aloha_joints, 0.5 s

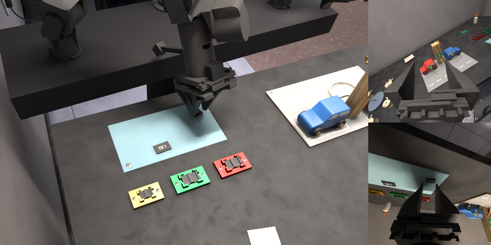R joints 46 10 133 14 106 32, 300 -88 21, 46 7 -89, -18 98 -1, 30. L joints -55 -51 171 16 20 120, 281 315 199, 91 -34 -25, -41 -88 -26, 75. Camera 680 -345 522, -55 33 -77, 44 89 6
[-0.961, -0.888, 2.992, 0.278, 0.350, 2.091, 1.00, 0.801, 0.167, 2.328, 0.252, 1.853, 0.564, 0.40]

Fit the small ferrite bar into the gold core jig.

[-0.961, -0.888, 2.992, 0.278, 0.350, 2.091, 1.00, 0.806, 0.176, 2.345, 0.227, 1.853, 0.565, 0.40]
